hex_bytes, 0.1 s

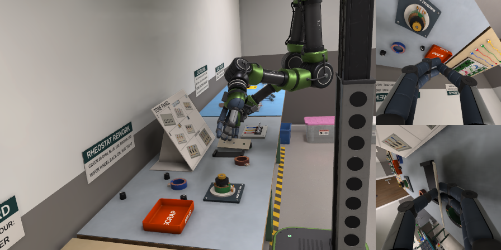R 154 528 1537, -31 64 -70, 26 77 59, 0, tips 0 -8 144, 12 7 146, -12 8 146. L 83 343 1048, -41 87 -29, 23 -20 -95, 0, tips 0 5 145, 12 -3 146, -12 -4 146. Base. Camera 572, -2 28 96, 100 9 0

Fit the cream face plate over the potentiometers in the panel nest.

7FB7FB7FB800800800FFF800800800800800800800800800800800800800800800FFF800800800800800800800800800800800800
